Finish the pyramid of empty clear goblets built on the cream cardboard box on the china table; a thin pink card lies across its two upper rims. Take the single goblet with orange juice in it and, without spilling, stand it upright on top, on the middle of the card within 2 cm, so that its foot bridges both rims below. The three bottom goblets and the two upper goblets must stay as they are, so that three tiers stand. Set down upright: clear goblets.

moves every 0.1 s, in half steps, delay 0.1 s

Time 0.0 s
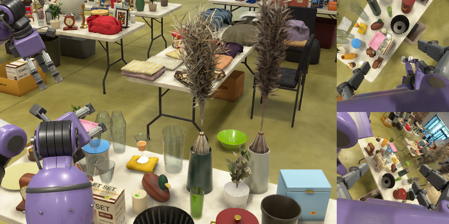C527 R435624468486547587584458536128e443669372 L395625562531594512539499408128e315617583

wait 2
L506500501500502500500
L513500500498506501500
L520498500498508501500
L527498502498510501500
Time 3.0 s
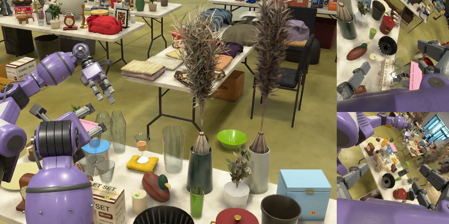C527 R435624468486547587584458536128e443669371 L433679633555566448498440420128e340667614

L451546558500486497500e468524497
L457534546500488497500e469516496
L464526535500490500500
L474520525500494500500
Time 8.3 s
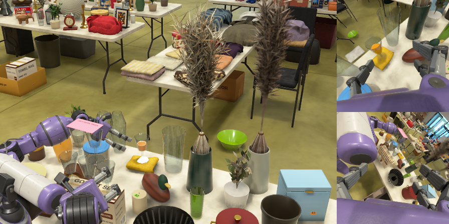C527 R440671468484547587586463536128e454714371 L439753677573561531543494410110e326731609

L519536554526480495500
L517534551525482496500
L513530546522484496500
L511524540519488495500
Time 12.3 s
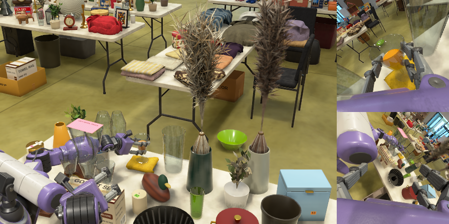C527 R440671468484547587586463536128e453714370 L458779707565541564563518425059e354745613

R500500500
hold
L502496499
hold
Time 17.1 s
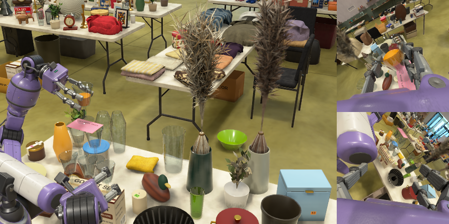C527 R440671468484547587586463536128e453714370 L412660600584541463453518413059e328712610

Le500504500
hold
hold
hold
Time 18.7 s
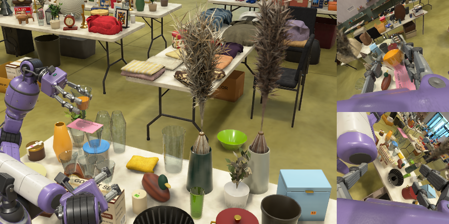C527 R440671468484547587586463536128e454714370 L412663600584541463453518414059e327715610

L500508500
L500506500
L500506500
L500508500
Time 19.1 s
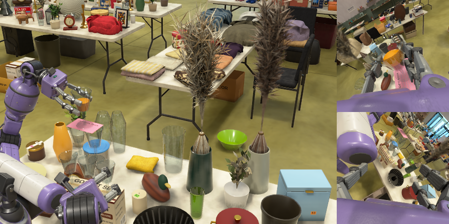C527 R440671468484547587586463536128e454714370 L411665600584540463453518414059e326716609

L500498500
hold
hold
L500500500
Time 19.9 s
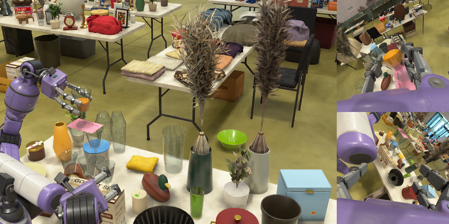C527 R440671468484547587586463536128e454714370 L412665600584541463453518414059e326716609

L500500500500500500540
L500500500500500500540
L500500500500500500540
L500500500500500500525
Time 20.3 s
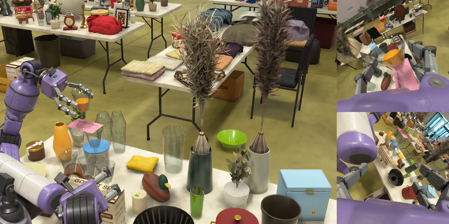C527 R440671468484547587586463536128e454714370 L412665600584540463453518414100e326716609

hold
hold
hold
hold
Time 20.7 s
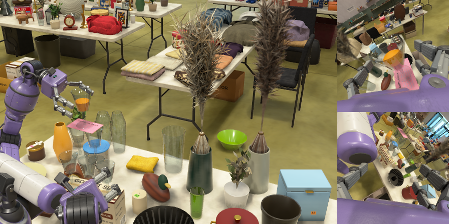C527 R440671468484547587586463536128e454714370 L412665600584540463453518414116e326716609

L498500501
L494496502
L485492507
L475486510
L464480515
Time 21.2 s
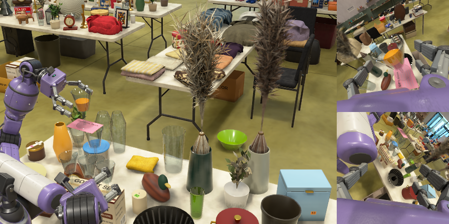C527 R440671468484547587586463536128e454714370 L410664600584541463453518414116e326716609

L455470520
L452464522
L449458522
L450458521e488458491
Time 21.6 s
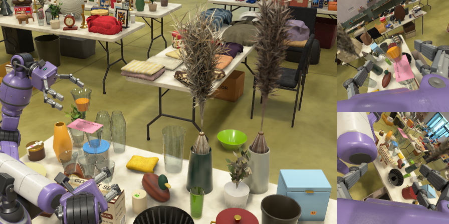C527 R440671468484546587586463536128e454714370 L400658605584540463453518414116e327712609

L459462519e475454484
L470470513e475462484
L482480506e480472488
L491490505e489488493
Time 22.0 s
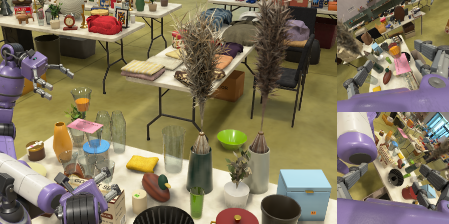C527 R440671468484546587586463536128e453714370 L391649609583541463453518414116e322702606

L497496502e495494496
hold
hold
hold
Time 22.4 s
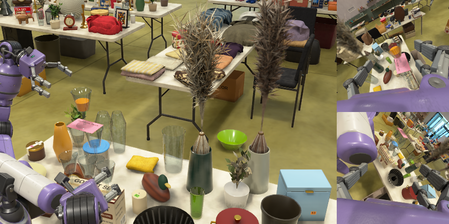C527 R440671468484547587586463536128e454714371 L390648609583541463453518414116e321701606

hold
hold
hold
hold
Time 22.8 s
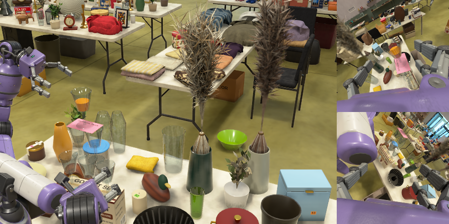C527 R440671468484547587586463536128e454714371 L390648609584541463453518414116e321701606

hold
hold
hold
hold
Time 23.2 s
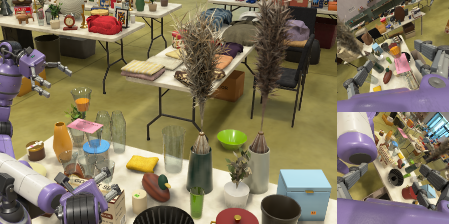C527 R440671468484547587586463536128e454714371 L390648609584541463453518414116e321701606

done
